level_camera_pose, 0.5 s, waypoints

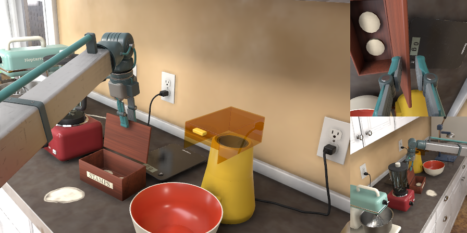R -125 370 940, 10 99 14, 58 -17 80, 20. Camera 555, 1 35 94, 100 -4 0
R469592485510599514558483580020

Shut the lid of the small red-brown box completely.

R468592484510599514558483580020
